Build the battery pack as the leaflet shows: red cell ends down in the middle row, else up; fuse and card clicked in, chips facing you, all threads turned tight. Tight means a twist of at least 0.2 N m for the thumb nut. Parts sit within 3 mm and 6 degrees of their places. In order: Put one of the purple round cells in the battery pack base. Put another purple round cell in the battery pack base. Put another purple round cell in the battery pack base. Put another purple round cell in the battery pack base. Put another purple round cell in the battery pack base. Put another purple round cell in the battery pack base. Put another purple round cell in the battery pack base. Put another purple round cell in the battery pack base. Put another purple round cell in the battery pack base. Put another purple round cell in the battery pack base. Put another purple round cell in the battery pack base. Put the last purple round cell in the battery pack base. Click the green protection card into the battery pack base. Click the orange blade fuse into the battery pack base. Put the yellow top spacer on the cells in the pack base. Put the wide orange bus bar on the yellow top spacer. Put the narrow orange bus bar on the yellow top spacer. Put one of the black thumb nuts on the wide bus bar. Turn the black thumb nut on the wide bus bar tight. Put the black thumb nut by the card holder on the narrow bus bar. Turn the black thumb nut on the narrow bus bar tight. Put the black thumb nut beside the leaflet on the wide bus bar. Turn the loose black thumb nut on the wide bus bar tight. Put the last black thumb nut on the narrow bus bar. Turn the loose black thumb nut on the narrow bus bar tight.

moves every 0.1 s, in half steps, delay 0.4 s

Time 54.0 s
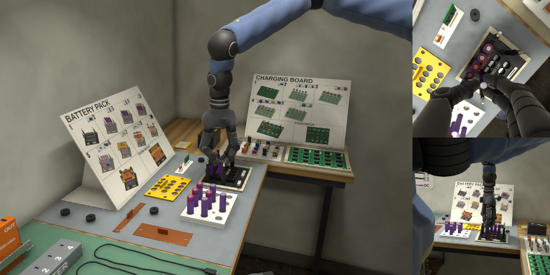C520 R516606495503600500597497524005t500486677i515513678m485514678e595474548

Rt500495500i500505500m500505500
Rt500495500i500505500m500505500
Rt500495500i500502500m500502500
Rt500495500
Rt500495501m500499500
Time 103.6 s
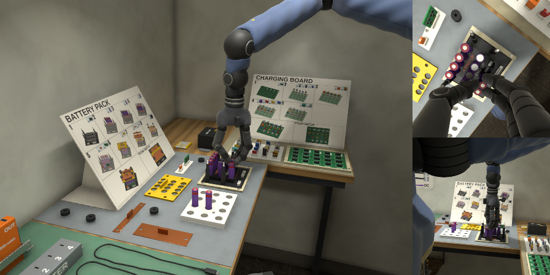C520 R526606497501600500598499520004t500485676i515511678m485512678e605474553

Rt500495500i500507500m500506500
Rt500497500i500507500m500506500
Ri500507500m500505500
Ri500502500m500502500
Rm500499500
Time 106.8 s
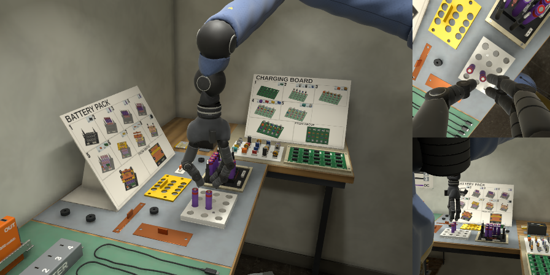C520 R506599447500600500598500520018t500479677i515520678m485520678e565467525

R503516497
R501506498
R501500498
hold
hold
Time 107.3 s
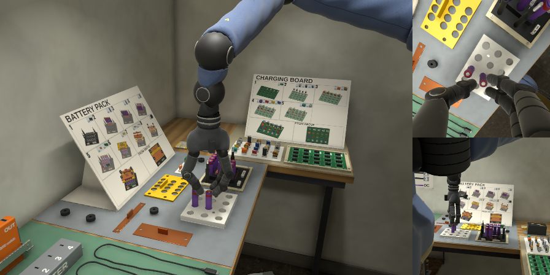C520 R506607447501600500598499520018t500479677i515520678m485520678e563472524

Rt500505500i500495500m500495500
hold
Rt500505500i500495500
Rt500505500i500495500m500495500
Rt500505500i500495500m500495500
Rt500499500i500500499m500499500
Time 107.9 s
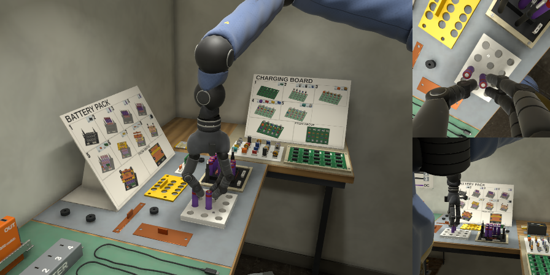C520 R506608447500600500598500520012t500483677i515517678m485517678e563472525

Rt500504498i500497498m500498499
Rt500508496i500494497m500496497
Rt500511495i500492497m500493497
hold
hold
Rt500508497
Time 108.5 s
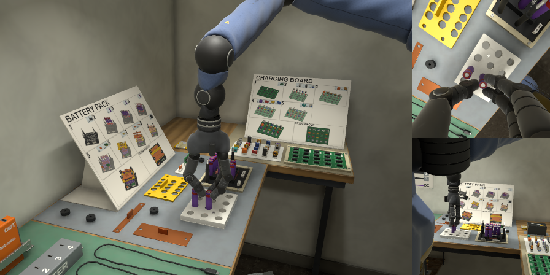C520 R506608447500600500598500520006t500486676i515514678m485514678e563472525

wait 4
R501488498
R501474498
R506450505e519468505
R513426519
R522422542
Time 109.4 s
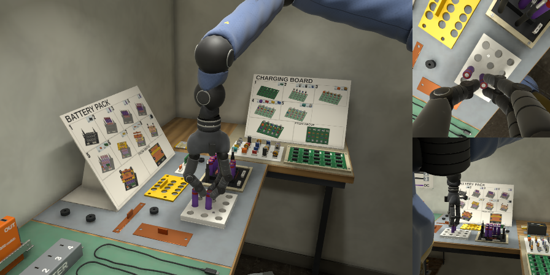C520 R506608447500600500598500520004t500487676i515513678m485513678e563472525

R532440571
R541460589e585484558
R543470598
R545474595
R545476595
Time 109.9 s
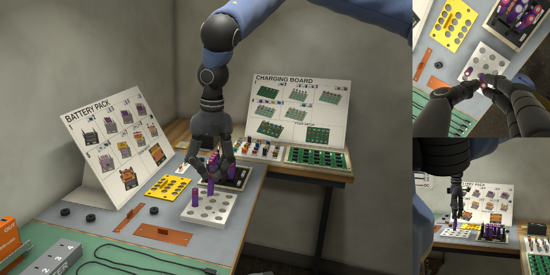C520 R509593454500600500598500520004t500487676i515513678m485513678e575463532

R544476597e593504551
R543478596e591504544
R539488590e582514540
R537510583503500500500e570526535
R528536563e547532528
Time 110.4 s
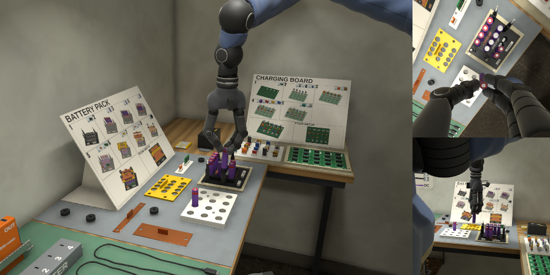C520 R520586480500600499598500520004t500487676i515513678m485513678e601462548

R517562535e514538517
R507564511e494538510
R502546501e491526505
R501522498
R503506497
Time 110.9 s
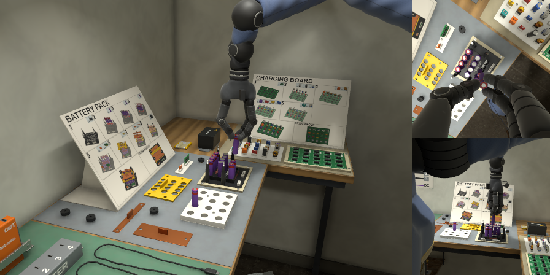C520 R529589502500600499598500520004t500487676i515513678m485513678e616468556

hold
hold
hold
hold
R503498497
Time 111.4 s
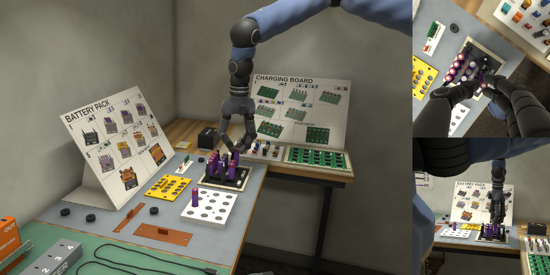C520 R530599503500600500598500520004t500487676i515513678m485513678e614471556

hold
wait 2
R495504496500500497500
R491512495499500494500
R491518495
R494516495500500497500
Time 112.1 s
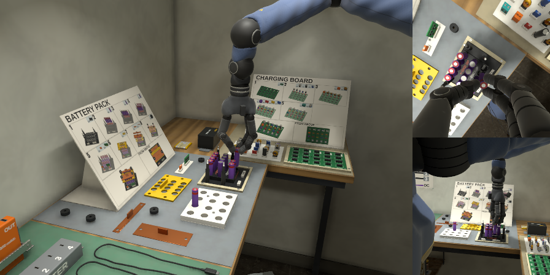C520 R530599503500600500598500520004t500487676i515513678m485513678e614471556

R500516497
R501514498
R501512498
R500510497
hold
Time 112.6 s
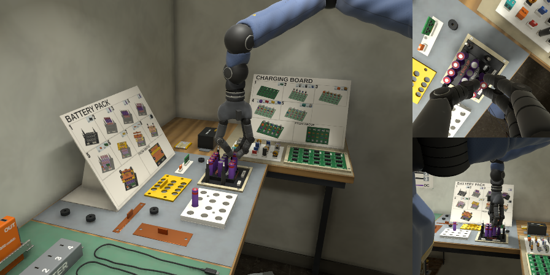C520 R528603502503600500598497520004t500487676i515513678m485513678e609473555

hold
hold
hold
Rt500504498i500496499m500497499
Rt500498500i500502500m500502500
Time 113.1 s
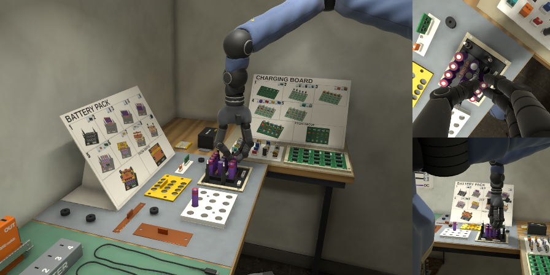C520 R528606502503600500598497520004t500487676i515513678m485513678e608475555

Rt500493500i500506500m500506500
Rt500493500i500506500m500506500
Rt500494501i500506501m500506501
Rt500498501i500503501
Ri500501500m500501500
R501496496i500499500m500499500
R499482494
R496464489e499482494
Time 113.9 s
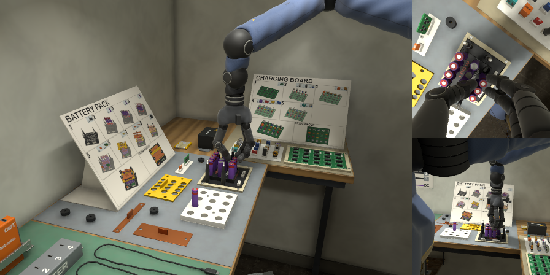C520 R528606502503600500598497520019t500479676i515520678m485520678e608475555

R481448463e480470483
R464444436e453468472
R450462414502500501500e428476461
R443486403e414486454
R441502399e406496447
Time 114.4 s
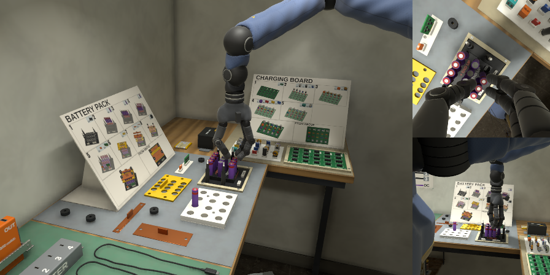C520 R527602501503600500598497520018t500479677i515520678m485520678e607471553

R440506397499500502500e408500444
R441508399
R443508400499500504500
R446506405
R454508415e433508446
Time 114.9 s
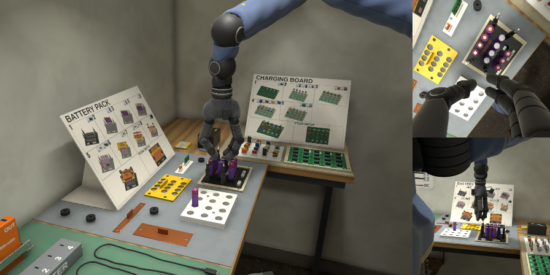C520 R513596477502600501598498520018t500479677i515519678m485519678e584466539

R465504439
R480502462
R491500482
hold
hold
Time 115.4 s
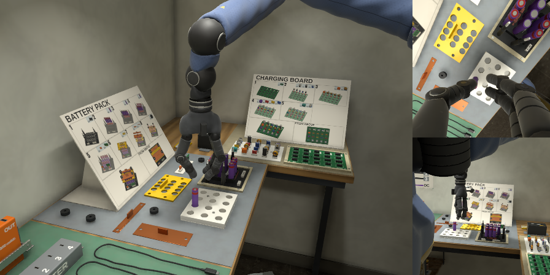C520 R498599453501600501598499520018t500479677i515519678m485519678e564467524

R503496497
hold
hold
hold
R501508498
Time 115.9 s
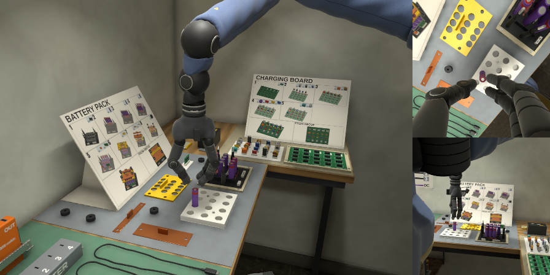C520 R496599450500600500598500520018t500479677i515519678m485519678e563467522

R501520498
R501528498
R500530497
R503526497
R503516497
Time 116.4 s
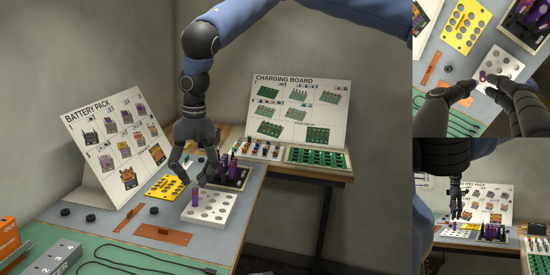C520 R496602450500600500598500520018t500479677i515519678m485519678e562469523

R503506497
hold
hold
hold
Rt500506500i500494500m500495500
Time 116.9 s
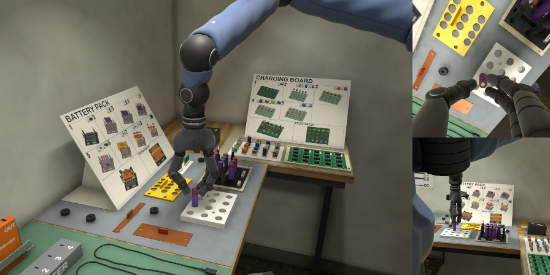C520 R496608450501600500598499520018t500479677i515519678m485519678e561473523

hold
Rt500506500i500494500m500494500
Rt500501500i500499500m500494500
Rm500494499
Rm500494499
Rt500504499i500497499m500499500
Rt500508497i500494498m500497499
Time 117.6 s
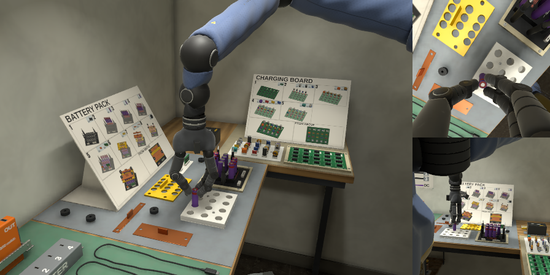C520 R496608450500600500598500520008t500484677i515515679m485514678e561473523

Rt500510496i500493497m500496498
Rt500508497
Rt500508497i500493498m500494498
hold
Ri500493498m500494498
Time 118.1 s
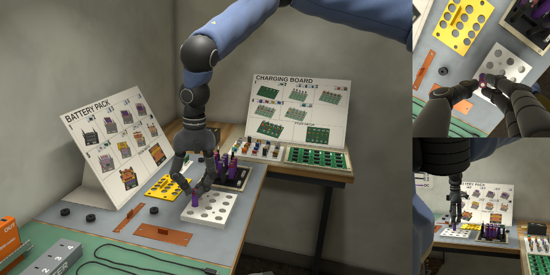C520 R496608450500600500598500520006t500485677i515515679m485511678e561473523

hold
Rm500494497
hold
R500488497t500509496
R500474497i500492497
R504450501e516472506
R509422508e529456512
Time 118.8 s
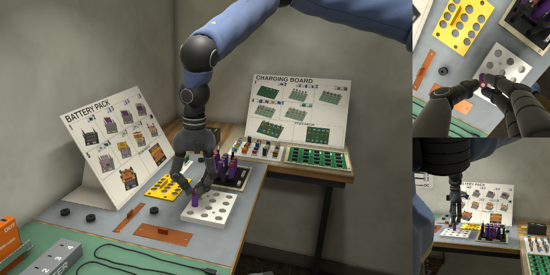C520 R496608450500600500598500520004t500486677i515514678m485510678e561473523

R519412524t500509496m500493497e545450522
R533428551t500510496i500491497
R546450573
R554470585500500500500
R556482589e586498562
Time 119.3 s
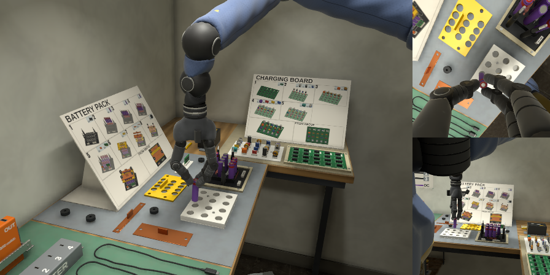C520 R497596452500600500598500520004t500486676i515514678m485511678e567464525

R556484589e584502555
R557484587e587504552
R558484590e591508550
R556486589
R556484589
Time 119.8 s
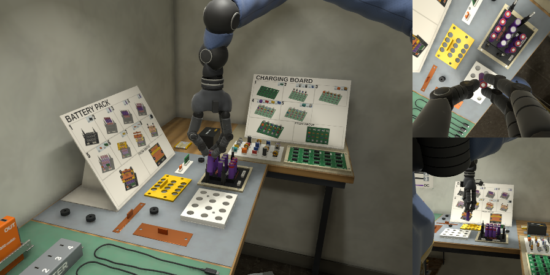C520 R510586473499600499598501520004t500486676i515514678m485511678e589461541

R556498586
R549518575e571528533
R536544556e543530523
R520564529e511534515
R508564509
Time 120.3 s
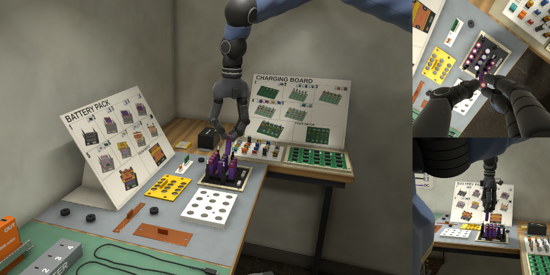C520 R523583495499600499598501520004t500486676i515514678m485511678e610463552

R502546501
R501522498
R503504497
hold
hold
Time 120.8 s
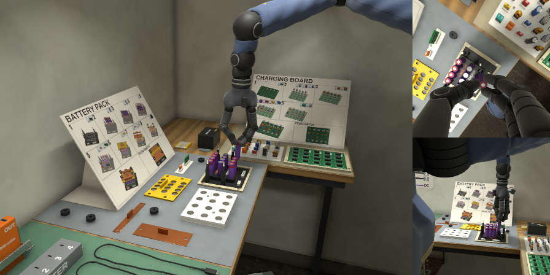C520 R531597508500600499598500520004t500486676i515514678m485511678e619472558

hold
hold
hold
hold
R495504496503500497500
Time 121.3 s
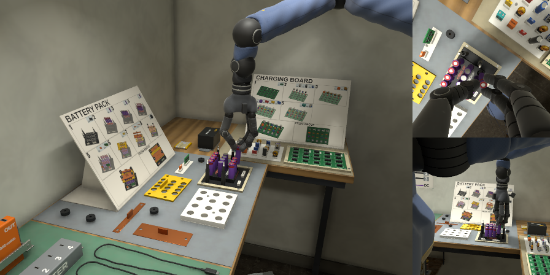C520 R531599508500600500598500520004t500486676i515514678m485511678e619473558

R490514494502500494500
R488518493502500494500
R494516495501500496500
R498514499
R501514498
R503512497
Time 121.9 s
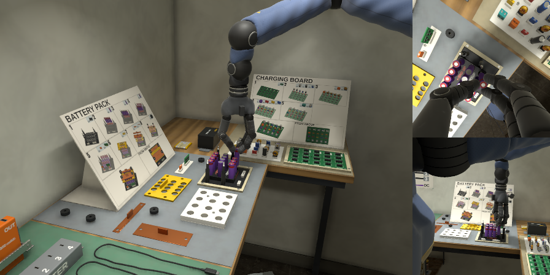C520 R530602507503600501598497520004t500486676i515514678m485511678e613473556

R501510496
R500504497
hold
hold
hold
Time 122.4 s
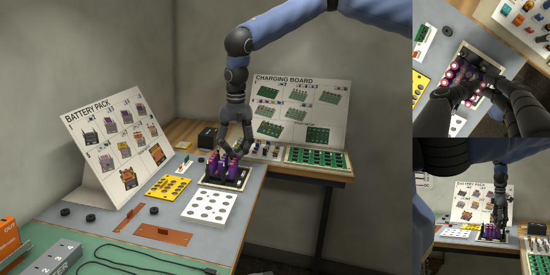C520 R529606507504600501598496520004t500486676i515514678m485511678e611475556

Rt500505498i500495498m500496498
Rt500499500i500499500m500499500
Rt500498500i500502500m500502500
Rt500498500i500503500m500503500
Rt500497500i500504500m500504500
Rt500495500i500505500m500508500
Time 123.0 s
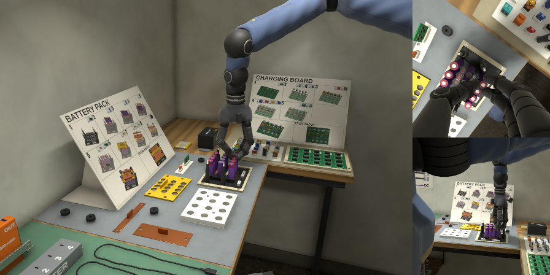C520 R529606507504600501598496520004t500486676i515514679m485511678e611475556

Ri500504499m500507500
Ri500502499
Rm500501500
hold
hold
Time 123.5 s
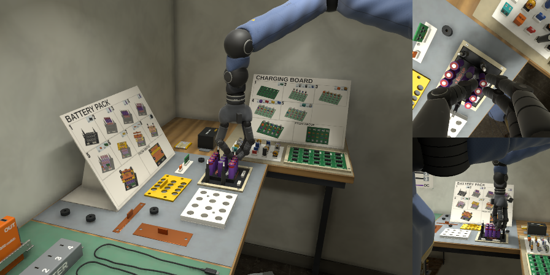C520 R529606507504600501598496520015t500480677i515519679m485517678e611475556

hold
R503494497
R503486497
R501478498e503488497
R500478497e501488496
R501482496
hold
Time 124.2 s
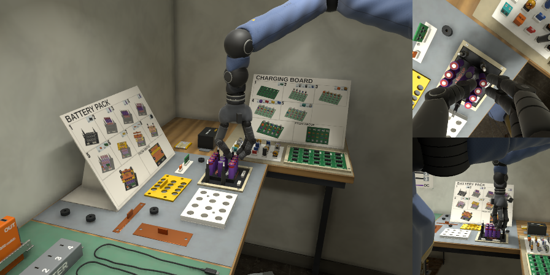C520 R529606507504600501598496520018t500479677i515520678m485519678e611475556

hold
hold
R497484500501504498500t500491500i500508500m500509500
R490470502500512500500t500485500i500515500m500516500
R478470508502530501500
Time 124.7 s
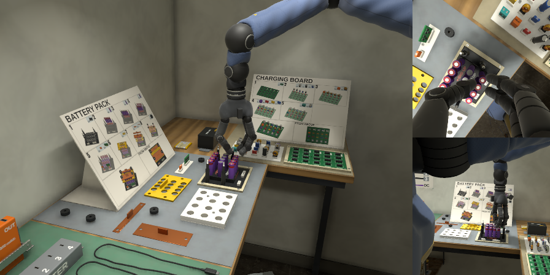C520 R529602507504600501598496520019t500479677i515520678m485519678e612473556

R466478516500548500500
R456490518499558502500
R455500520500562503500t500499500e480512496
R455504520500562503500e478512495
R455504520500560503500e474516494
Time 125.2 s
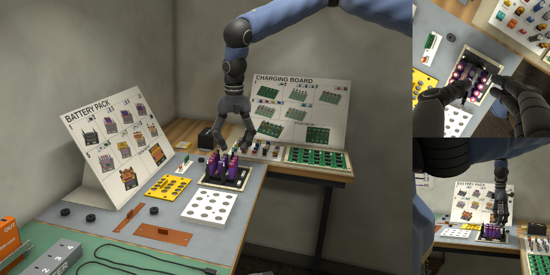C520 R526598509504600501600496504046t500465677i515533678m485533678e611472555

R455504520500560503500e477520496
R456504521502562501500e475518495
R456504521502562501500e474520494
R455504520503562503500e472520493
R455504520503562503500e471518491
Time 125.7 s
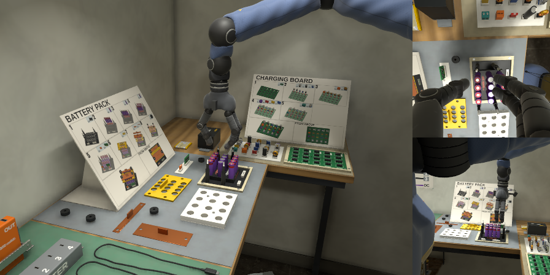C520 R513599515503600499586497450049t500464677i515535678m485535678e605475553

R456504518502562504500e471520491
R456504518500562503500e471522491
R456508518502560501500e468522489
R459516518502554501500
R464524515502546501500
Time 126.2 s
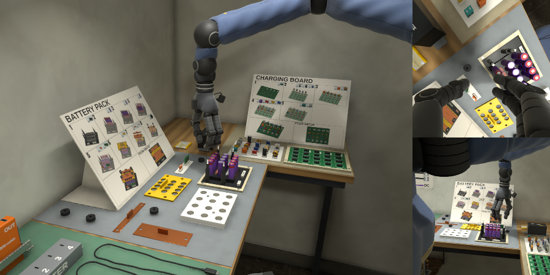C520 R501601521501600499545498411049t500464677i515535678m485535678e598478551

R478528508502530501500
R490524502502514501500
R500512500
R503502497502502501500
hold
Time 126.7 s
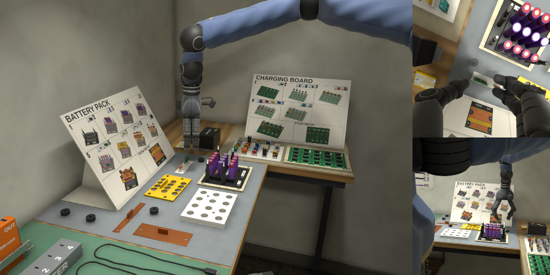C520 R490606526501600499497499400049t500464677i515535678m485535678e590484548

hold
hold
R501496498
hold
hold
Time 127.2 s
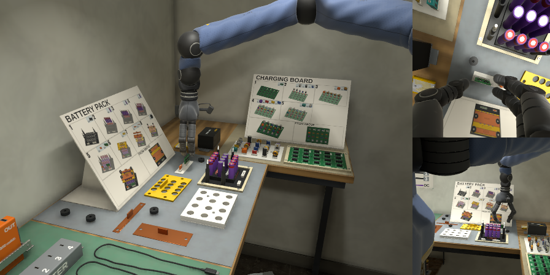C520 R489609526500600500493500400049t500464677i515535678m485535678e589486548

hold
R499508494
R498520493500498500500
R498530493
R499532494
R501526496e490516497
R501516496e494508498
hold
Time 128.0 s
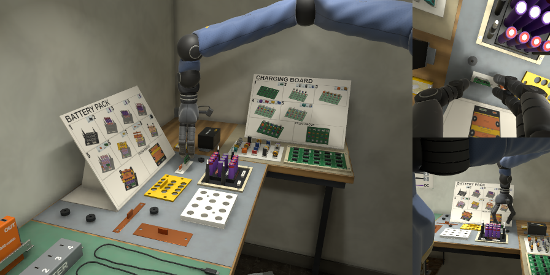C520 R489613525500600500494500400049t500464677i515535678m485535678e588488548

hold
R501496498
R501498498
Rt500504500i500496500m500496500
Rt500512500i500488500m500488500
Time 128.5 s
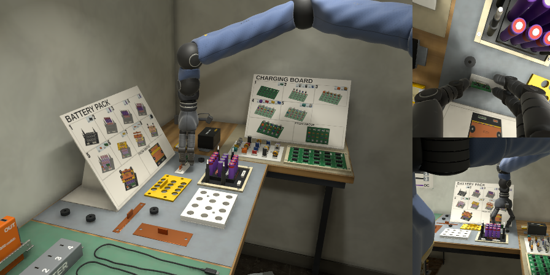C520 R489617525500600500494500400049t500464677i515535678m485535678e587489548

Rt500512500
Rt500500499i500501500m500501500
Rt500506497i500499499m500495498
Rt500515494i500493497m500487496
Rt500521492i500486495m500482494
Rt500519493i500489496
